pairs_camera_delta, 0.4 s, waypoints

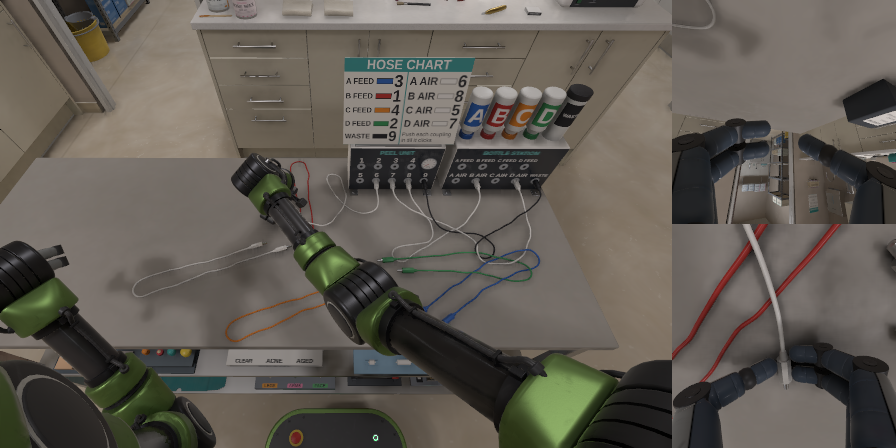R -151 -29 898, -9 53 84, -52 70 -49, 12, tips 0 -15 129, 12 14 130, -12 14 131. L -581 74 628, -33 -8 94, -91 30 -29, 27, tips 0 23 130, 12 -21 131, -12 -21 131. Base. Head 0 54. Camera 1566, 0 -58 -81

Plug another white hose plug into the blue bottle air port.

R: position x=+0 y=+3 z=+4 rotation rx=-0.1 ry=+0.0 rz=+0.0 grip=-4 thumb thumb_x=+0 thumb_y=+4 thumb_z=-1 index index_x=+0 index_y=-5 index_z=-1 middle middle_x=+0 middle_y=-4 middle_z=-2 | L: position x=+0 y=+0 z=+0 rotation rx=+0.0 ry=-0.1 rz=+0.0 grip=+1 thumb thumb_x=+0 thumb_y=+0 thumb_z=+0 index index_x=+0 index_y=+0 index_z=+0 middle middle_x=+0 middle_y=+0 middle_z=+0 | base forward=+0 left=+0 turn_left=+0.0 | head pan=+0.2 tilt=+0.0
